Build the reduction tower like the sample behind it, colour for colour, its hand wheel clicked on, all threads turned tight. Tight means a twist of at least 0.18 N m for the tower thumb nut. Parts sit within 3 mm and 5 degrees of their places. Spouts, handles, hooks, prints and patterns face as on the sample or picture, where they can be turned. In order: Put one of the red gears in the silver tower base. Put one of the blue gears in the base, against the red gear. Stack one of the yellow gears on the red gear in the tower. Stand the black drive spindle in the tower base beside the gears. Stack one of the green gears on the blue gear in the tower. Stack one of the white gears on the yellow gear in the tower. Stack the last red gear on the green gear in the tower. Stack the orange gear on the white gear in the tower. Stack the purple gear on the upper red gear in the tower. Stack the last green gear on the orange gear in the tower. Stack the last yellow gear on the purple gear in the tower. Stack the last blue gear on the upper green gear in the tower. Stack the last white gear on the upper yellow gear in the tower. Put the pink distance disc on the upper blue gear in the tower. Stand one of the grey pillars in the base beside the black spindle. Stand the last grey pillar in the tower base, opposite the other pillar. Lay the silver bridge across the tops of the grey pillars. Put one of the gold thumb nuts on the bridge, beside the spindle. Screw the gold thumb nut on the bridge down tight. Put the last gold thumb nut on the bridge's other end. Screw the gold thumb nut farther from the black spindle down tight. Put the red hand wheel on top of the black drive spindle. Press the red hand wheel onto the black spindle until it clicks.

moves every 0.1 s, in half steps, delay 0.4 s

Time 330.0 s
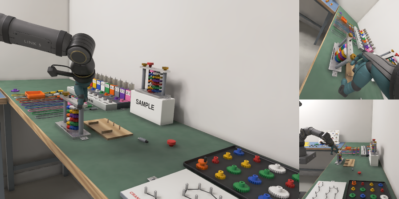C513 R447552444500600500488500599029t513509591i513567590m505536562e377498410

R513502540i498506501
R525500531i498504500
R535500518
R541502503i498500499
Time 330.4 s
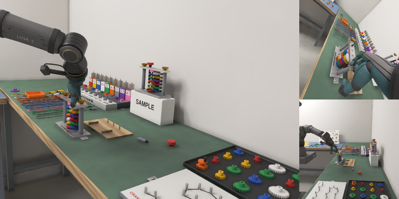C513 R442552449500600500487500599030t513509591i514568592m505536562e373492410

R538502488i499498499
R529500475500500500500i500497499
R515500467i500496499
R502500462
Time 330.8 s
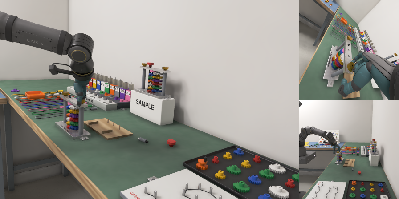C513 R446553454500600500486500599033t513509591i512575592m505536562e376497413

R488498467i500498500
R476498472
R464500483i500498501
R455500499i500499500
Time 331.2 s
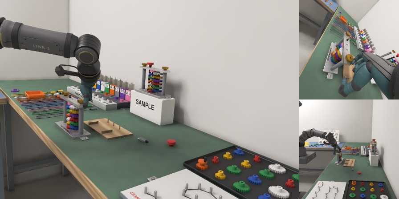C513 R451553449500600500486500599032t513509591i513571591m505536562e380504413

R459502517
R468502531
R483502541i499505501
R497502546i499507501
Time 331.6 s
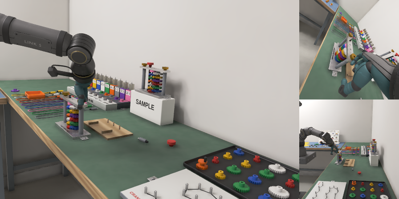C513 R447553444500600500488500599030t513509591i513567591m505536562e377498410

R515502541i498507501
R526500532i499505500
R535500518i498505500
R541502503
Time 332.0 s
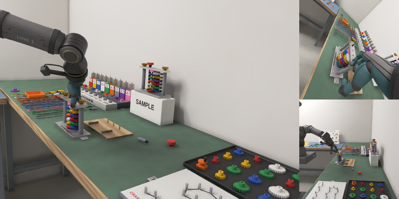C513 R442553449500600500486500599029t513509591i514566591m505536562e373493410

R536502487i498499500
R529500475i499497500
R515500467i500496500
R503500463i500496500
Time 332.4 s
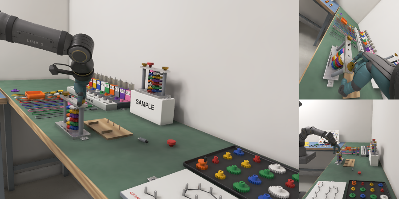C513 R446553454500600500486500599033t513509591i513574592m505536562e376497413

R488498467
R475498474i500498500
R464498483
R455500499i500499499
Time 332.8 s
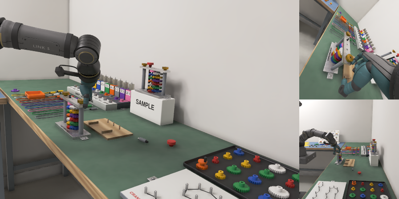C513 R451553449500600500486500599032t513509591i512572592m505536562e380504413

R459500517
R468502531e478472516
R483502541i499505501e489488521
R497502546i499507501
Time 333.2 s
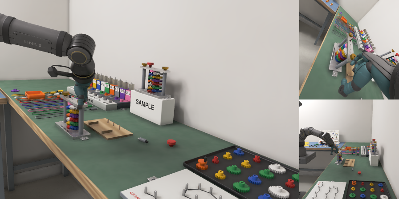C513 R447553444500600500487500599030t513509591i513567591m505536562e377498410

R515502540i499507501
R525502531i499505500
R526500520
R518502509i498501500
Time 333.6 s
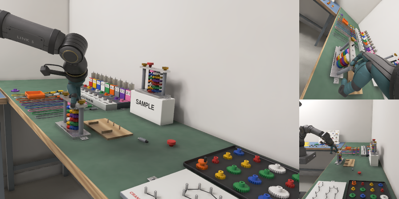C513 R442553449500600500486500599029t513509591i513567591m505536562e373493411

Ri498499500
Ri499498500
Ri499497500
Ri500496500
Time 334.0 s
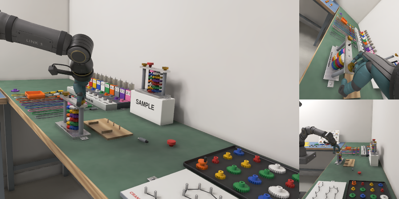C513 R445553454500600500486500599033t513509591i513574591m505536562e376497414

R504500497
R509498496i500496500
R513500496
R514500494i500495500
R515500492i500495499
R512500490i500494499
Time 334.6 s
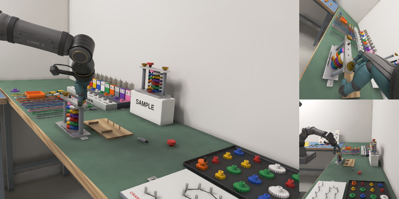C513 R446553454500600500486500599032t513509591i512572592m505536562e376498414

R513500489
R511500488i500494499
R509500487
R506498485
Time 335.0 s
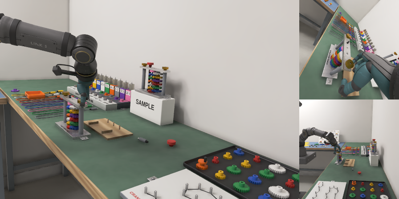C513 R448553454500600500486500599032t513509591i512572592m505536562e378500415

R504498484
R501498485
R500500487
R500500487i499500500
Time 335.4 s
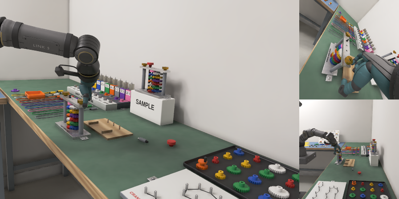C513 R450553452500600500486500599031t513509591i513569591m505536562e380503414

R496500487
R494498486i499500500
R491498486i499500500
R490498488
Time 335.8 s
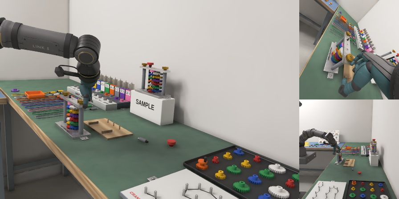C513 R451553449500600500486500599030t513509591i513567591m505536562e380504413

R489500492i499501500
R485500494
R484500496
R481500497i499502500
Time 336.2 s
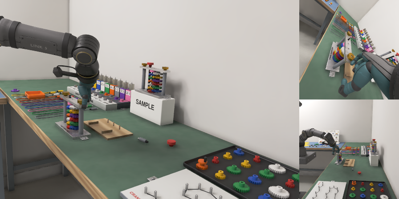C513 R451553447500600500487500599030t513509591i513568591m505536562e379502412

R481500501
R481500506i499504501
R482500509
R484500510i499506501
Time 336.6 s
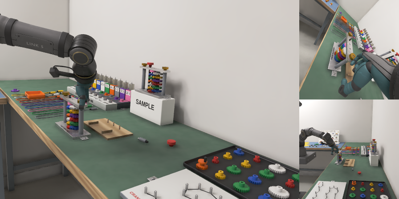C513 R449553445500600500487500599030t513509591i513567591m505536562e378500411

R485502512i499507500
R487502516i499508500
R488502519i499509500
R490502520i498509500
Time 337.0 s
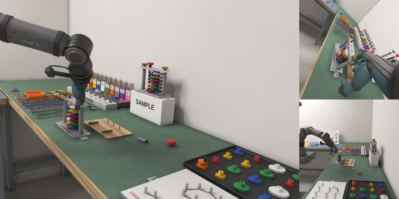C513 R446553444500600500487500599029t513509591i513566591m505536562e376496410

R491502522i498510500
R495502522i498510500
R500500522i498509500
R500500518i498505500
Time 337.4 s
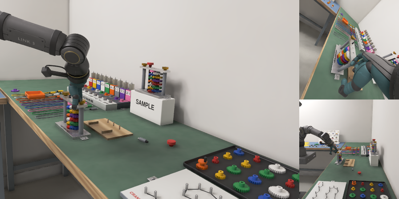C513 R444553445500600500487500599029t513509591i513566591m505536562e374494410

R501500516i498502500
R503500515i499500500
R508500515i499499500
R508500515i499498500
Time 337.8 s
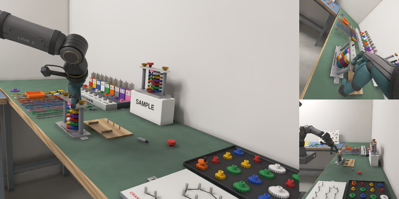C513 R442553448500600500486500599033t513509591i513574591m505536562e373493411

R510500514
R511500513i499499500
R515500510i499499500
R519500507
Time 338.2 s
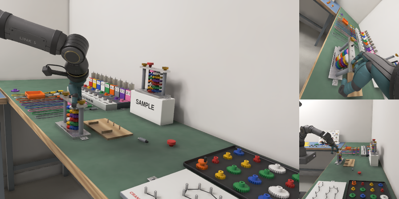C513 R442553451500600500486500599033t513509591i512573591m505536562e373493412

R520500506
R521500504i498498500
R521502499i498497499
R517500498i499495499
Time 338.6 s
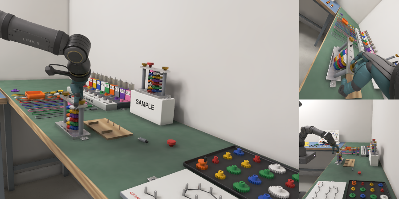C513 R443553453500600500485500599032t513509591i513571592m505536562e375495413

R516500495
R513500496t500503499i500496500
R507500499t500504499i500497500
R499498506t500504500
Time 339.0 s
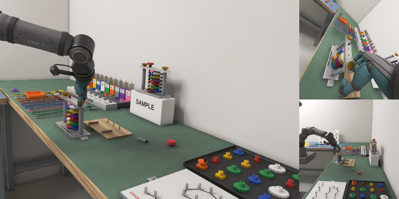C513 R446553454500600500486500599033t513509591i512573592m505536562e377498414

R494498511t501504500
R492498511t501501500i501495500
R492498511t500503499i501493499m500500498
R492498511t500504499i501493499m500500497
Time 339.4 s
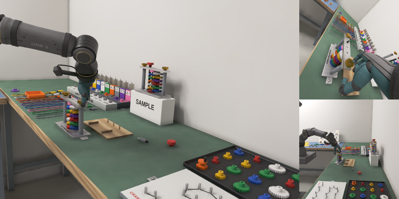C513 R449553454500600500486500599030t513512590i512572592m505536562e378501415

R494498512
R494498512t501504500i501495499m500500497
R494498512t501504500i501496499m500500497
R494498511t500504499i500496499
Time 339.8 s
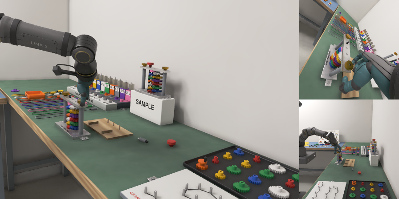C513 R447553456500600500486500599025t513515590i513568592m505536561e378499415

Rt500496501i500501501m500500505
Rt500495501
Rt500495501
Rt500498500
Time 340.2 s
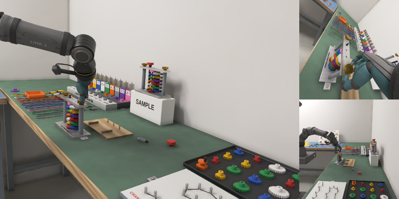C513 R446553458500600500486500599017t514520590i514561590m505536557e377498416

hold
Rt500505500i500495500
R498500499t501511500i501490500
Rt501511500i501490500
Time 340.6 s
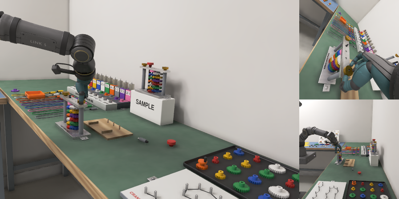C513 R446553459500600500486500599021t514516590i514562591m505536562e377498416

R499498502t500502499i500498499m500500499
Rt501508496i502493495m500500498
Rt502516492i503486491m500500497
Rt502518492i503486492m500500497
R499498502t502520491i503483491m500500497
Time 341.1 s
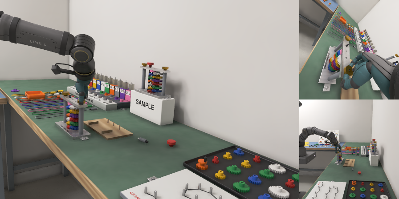C513 R446553458500600500486500599011t514522591i514555592m505536562e376498416

Ri503482491m500500497
hold
Rt502520490m500500497
hold
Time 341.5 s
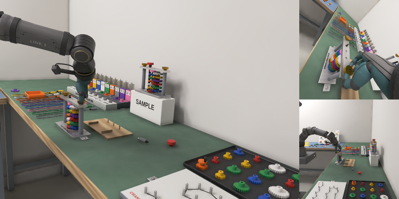C513 R446553458500600500486500599011t514523590i515555590m505536559e376498416

R499500502498506499500
R499500502498520499500m500501498
R499500502499538502500
R502500501499560502500
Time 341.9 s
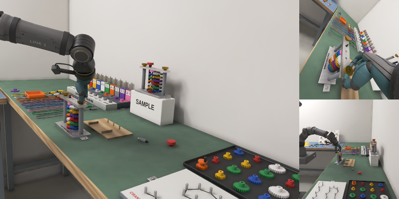C513 R446553459500600500486500599010t514523591i515555591m506536556e376498416

R502500501500574500500
R502500501498580499500
R502500501498582499500
R502500501498584499500
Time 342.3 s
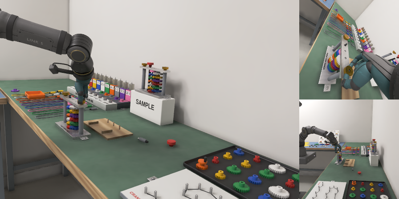C513 R445553458500600500497500600011t514523591i515555591m506537554e374494415

R502500501500584500500
R503500499500584500500
R501500498500584500500
R501502498500584500500
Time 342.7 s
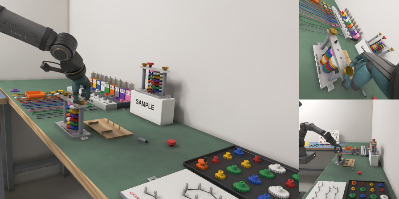C513 R445553458500600500542500591011t512522591i515555591m506537553e365484416

R501502498500584500500
R501502498499582502500t506521489
R501502498499582502500
R501502498497584501500
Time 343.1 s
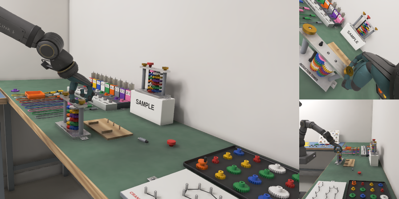C513 R445553458500600500581500559011t511523591i515555591m506537553e355478421

R500500500498576499500
R500500500498558499500
R501500498500492500500
hold
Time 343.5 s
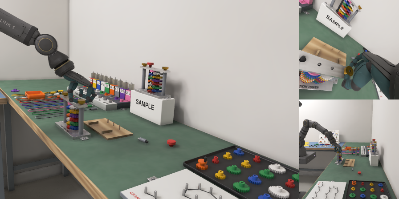C513 R446553458499600500599500512011t512523591i515555591m506537553e349478433

hold
hold
hold
R501500503499514502500
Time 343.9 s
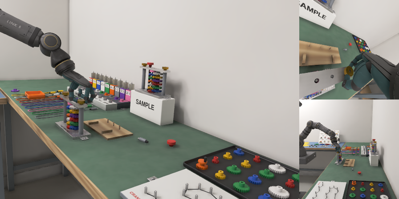C513 R446553458500600500598500481011t511523591i514555591m506537553e347481442

R503500504501524503500
R503500504499532502500
R501500503500532500500
R501500503500524500500
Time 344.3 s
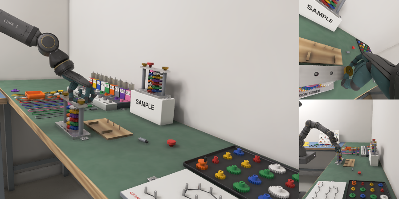C513 R445553458500600500600500492011t514523591i514555591m506537553e347480439

hold
hold
hold
R502500501501510503500
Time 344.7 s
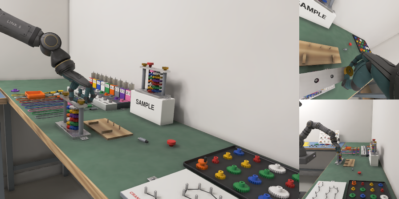C513 R446553458500600500597500476011t512523591i514555592m506537553e347482443

R502500501501520503500
R502500501499526502500
R502500501500526500500t508520489
hold
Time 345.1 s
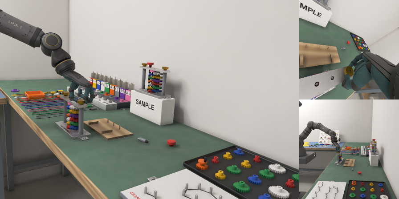C513 R446553458500600500596500471011t511523591i514555592m506537553e347483445

hold
hold
hold
Rt504512495i502489495
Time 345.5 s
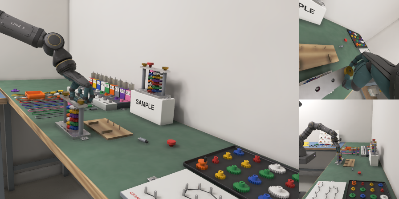C513 R446553458500600500591500460011t511523591i514555592m506537553e347485448

Rt500501500i500499500
R502498501t500499500i500501500
Rt500498500i500501500
R502500501499502502500t501498500i500502500
Rt500497500i499503500
Rt501494500i499506499m500499503
Rt501496499i499504499m500500505
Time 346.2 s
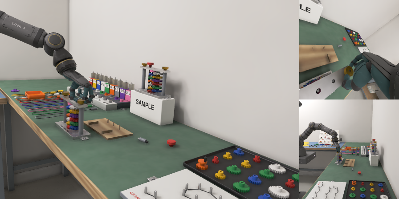C513 R445553458500600500590500457012t511522591i514556592m506537553e347486448

Rt502498499m500500505
Rm500500505
Rm500500504
R501498498m500500503
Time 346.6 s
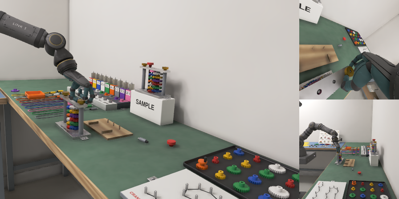C513 R446553459499600500590500456018t511518591i514560592m506537554e347486448

hold
hold
R501500498
hold
